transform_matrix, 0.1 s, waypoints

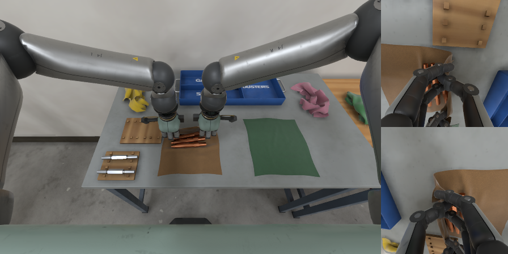R 510 -68 61, 18 -1 -98, -98 -1 -18, 0, tips 0 4 138, 23 -10 139, 0 16 149, -23 -5 142. L 504 76 60, 17 0 -99, 99 0 17, 0, tips 0 -5 138, 23 9 139, 0 -15 149, -23 4 141. Base. Head 0 54. Camera 129 0 624, 58 0 -82, 0 -100 0
right matrix: 0.008 -0.984 0.177 0.510 -1.000 -0.010 -0.008 -0.068 0.009 -0.177 -0.984 0.061; gripper: 0.000; thumb: 0.000 0.004 0.138; index: 0.023 -0.010 0.139; middle: 0.000 0.016 0.149; ring: -0.023 -0.005 0.142
left matrix: -0.003 0.985 0.172 0.504 1.000 0.002 0.002 0.076 0.001 0.172 -0.985 0.060; gripper: 0.000; thumb: 0.000 -0.005 0.138; index: 0.023 0.009 0.139; middle: 0.000 -0.015 0.149; ring: -0.023 0.004 0.141
base: 0.000 0.000 0.000
head: -0.001 0.949

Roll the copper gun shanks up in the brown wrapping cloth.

right matrix: 0.010 -0.987 0.162 0.500 -1.000 -0.011 -0.006 -0.068 0.008 -0.162 -0.987 0.060; thumb: 0.000 0.019 0.128; middle: 0.000 -0.009 0.138; ring: -0.023 -0.011 0.138
left matrix: -0.010 0.988 0.155 0.496 1.000 0.010 0.002 0.076 0.000 0.155 -0.988 0.059; thumb: 0.000 -0.020 0.127; middle: 0.000 0.011 0.137; ring: -0.023 0.009 0.139
base: 0.000 -0.001 0.000
head: -0.003 0.949
